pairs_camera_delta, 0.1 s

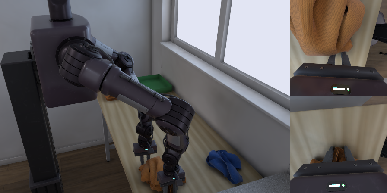R 110 425 1104, 1 89 46, -94 16 -30, 35. L 1 340 1268, 1 89 45, -98 11 -19, 18. Base. Camera 892, -1 -89 -45

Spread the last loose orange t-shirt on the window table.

R: position x=+1 y=-2 z=-1 rotation rx=+0.1 ry=+0.0 rz=+0.0 grip=-10 | L: position x=+0 y=+2 z=+0 grip=-6
